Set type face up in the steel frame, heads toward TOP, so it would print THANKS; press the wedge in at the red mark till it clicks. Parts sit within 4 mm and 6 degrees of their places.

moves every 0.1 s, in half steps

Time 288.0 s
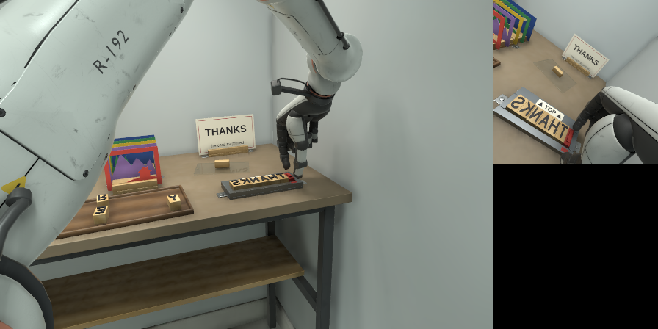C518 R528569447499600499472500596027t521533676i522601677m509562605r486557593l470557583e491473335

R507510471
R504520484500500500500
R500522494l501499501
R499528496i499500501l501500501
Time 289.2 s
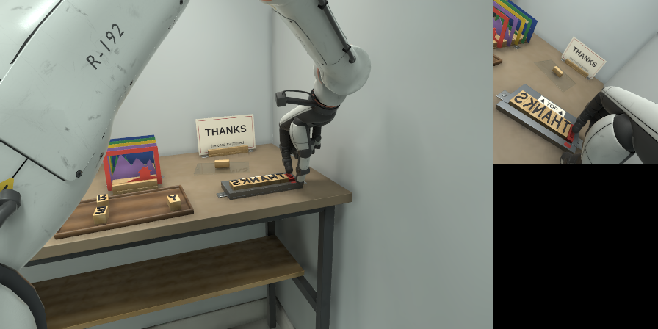C518 R529571446497600506472494596024t521533676i522596677m509562605r486557594l470556585e492472333

R499524490i498511503
R500504494i498511503
R499486496
R498470499i498509501
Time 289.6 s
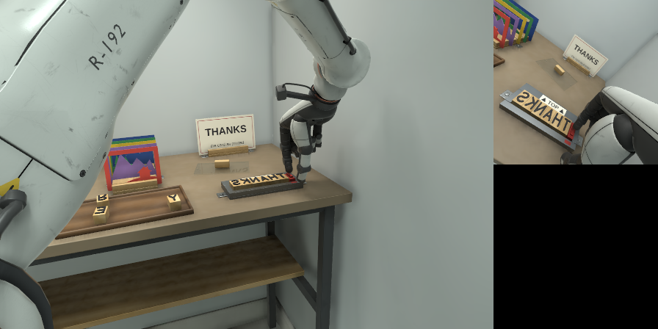C518 R529570445498600501472499596030t521533676i520607680m509562605r486557594l470556585e491472332

R498462501i500499499
R498472499i501494498
hold
Ri501496499
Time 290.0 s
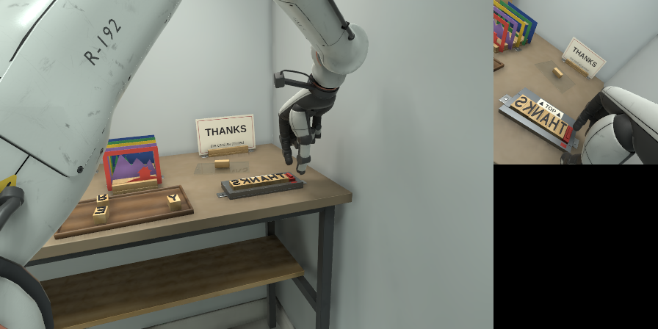C518 R529565445499600500472500596028t521533676i521602678m509562605r486557594l470556585e490470332

hold
R499496498t500496500i500503500
R499484496t500490500i500509500
R496468495501500498500t500489500i500510500
R492448488504500491500
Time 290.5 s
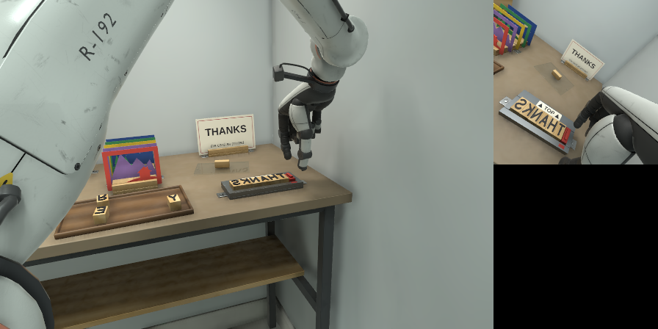C518 R529561444500600500472500596041t521523676i522610678m509562605r486557594l470556585e489469331

R486436479504500484500t500496500
R481432470506500476500
R477436463508500469500
R474440459509500466500
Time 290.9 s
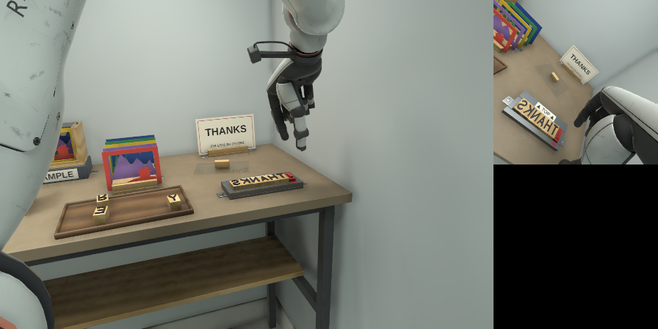C518 R526547438520598506473499596044t521521676i522612678m509562605r486557594l470556585e479457319

R475444461507500467500
R478450467507498471500
R484460473504498478500
R489474482502500485500
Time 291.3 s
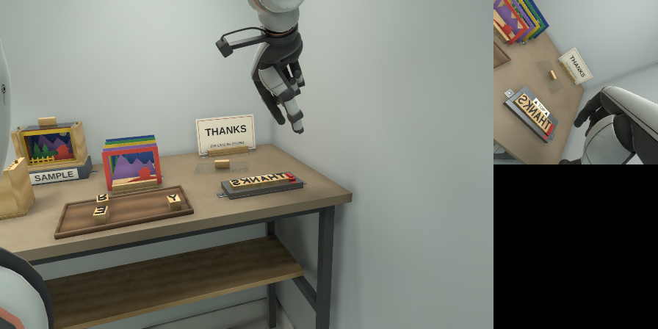C518 R523536432538592512472499596044t521521676i522612678m509562605r486557594l470556585e469449305

R493486489500500492500
R496494495
hold
hold
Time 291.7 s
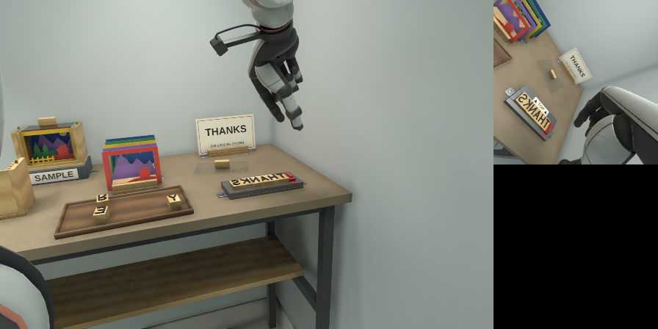C518 R523535431540591512472500596044t521521676i522612678m509562605r486557594l470556585e467448303

hold
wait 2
R501500496
hold
hold
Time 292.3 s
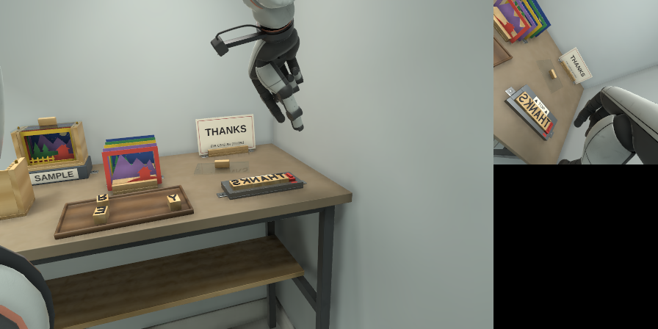C518 R523535431540591512472500596044t521521676i522612678m509562605r486557594l470556585e467448303

hold
hold
hold
hold
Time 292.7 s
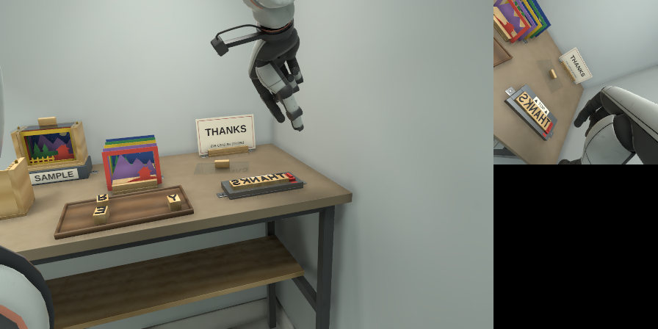C518 R523535431540591512472500596044t521521676i522612678m509562605r486557594l470556585e467448303

hold
hold
hold
hold
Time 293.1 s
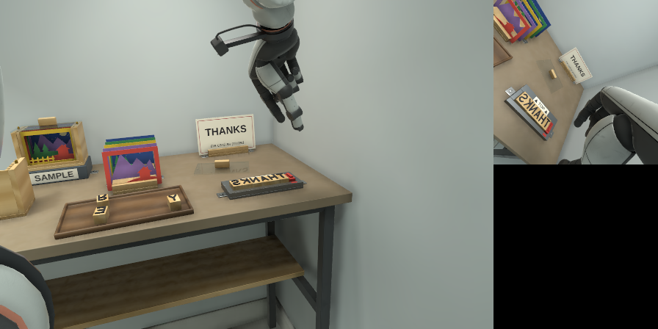C518 R523535431540591512472500596044t521521676i522612678m509562605r486557594l470556585e467448303

done
